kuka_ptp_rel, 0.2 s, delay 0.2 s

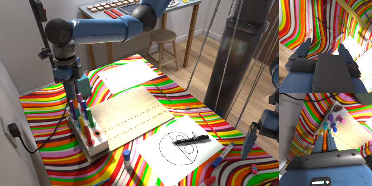R joints 10 39 66 1 -102 -128, 650 -312 230, 5 0 -100, -88 -47 -5, 18. L joints 7 6 119 -3 -104 7, 502 283 250, 34 9 -94, 26 -97 0, 94. Torso joints 751. Base. Camera 905 205 711, -57 -47 -67, -64 77 0

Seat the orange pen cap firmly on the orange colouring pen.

R: PTP_REL {A1 -0.69, A2 2.22, A3 -4.10, A4 -0.81, A5 0.77, A6 0.58}
R: GRIP(0.0)
